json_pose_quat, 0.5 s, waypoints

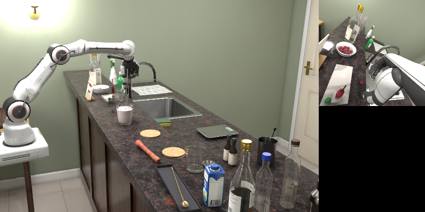R 755 199 103, -2 6 -100, 52 86 5, 67, tips 21 21 177, 34 107 178, 9 111 178, -14 57 94, -30 56 84. Base. Camera -122 -1878 647, 45 84 -29, 88 -47 1
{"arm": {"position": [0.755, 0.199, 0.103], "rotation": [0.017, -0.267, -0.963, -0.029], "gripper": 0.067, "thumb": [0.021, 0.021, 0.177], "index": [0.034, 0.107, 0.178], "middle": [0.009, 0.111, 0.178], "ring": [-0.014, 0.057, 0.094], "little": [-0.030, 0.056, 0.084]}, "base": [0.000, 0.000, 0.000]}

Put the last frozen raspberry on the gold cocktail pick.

{"arm": {"position": [0.757, 0.217, 0.095], "rotation": [0.004, -0.318, -0.948, -0.018], "gripper": 0.046, "thumb": [0.021, 0.033, 0.177], "index": [0.034, 0.098, 0.178], "middle": [0.009, 0.099, 0.178], "ring": [-0.014, 0.056, 0.093]}}
